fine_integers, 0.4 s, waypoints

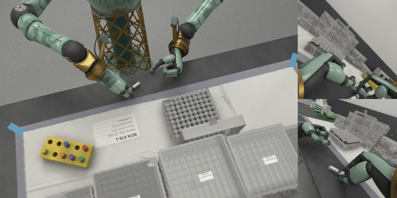R 513 -50 13, -10 37 -92, 91 41 6, 2, tips 13 27 104, 13 48 106, 5 37 56. L 510 36 57, 26 -97 0, -97 -26 0, 0, tips 13 -26 103, 19 -38 45, 5 -36 42. Camera 891 -72 705, -43 10 -90, 26 96 -2
51307,-4958,1308,-15243,-23805,-3740,222,1304,2737,10443,1334,4755,10585,548,3683,5637,51050,3559,5680,14047,-10734,13958,0,1337,-2560,10264,1881,-3772,4454,464,-3641,4163

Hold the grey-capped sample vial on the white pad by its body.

51250,-4986,1726,-15156,-23865,-3659,0,1329,3304,10312,1435,4204,10385,548,3683,5737,51042,3548,5681,14055,-10776,13960,52,1335,-2538,10224,1889,-3843,4408,461,-3716,4121
